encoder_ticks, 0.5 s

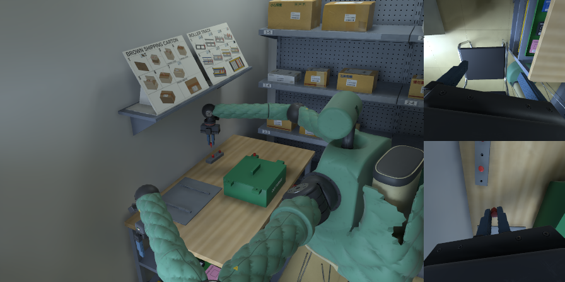R joints 88 32 -86 74 87 -92 105, 954 -186 174, 1 0 -100, -89 -45 -1, 14. L joints 60 104 -57 126 97 -88 24, 474 606 223, 0 0 -100, 0 -100 0, 110. Torso joints 630. Base. Camera -370 1120 1103, 64 -63 -44, -72 -69 -5
3050,2410,1074,2891,3036,999,3244,14,2725,3230,1396,3485,3154,1047,2325,110,630,0,0,2048

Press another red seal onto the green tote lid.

3042,2446,1073,3093,3045,997,3410,7,2723,3229,1392,3485,3150,1051,2325,110,634,0,0,2048
